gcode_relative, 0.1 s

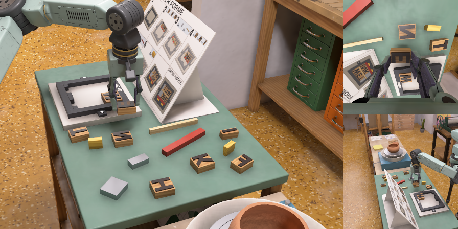R 630 5 100, 3 10 -99, -97 23 0, 49. Base. Camera 253 -916 713, 41 73 -55, 88 -47 4

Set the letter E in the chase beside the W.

G91 G1 X1.4 Y23.8 Z0.1 A-0.2 B0.2 C1.0 S39.0
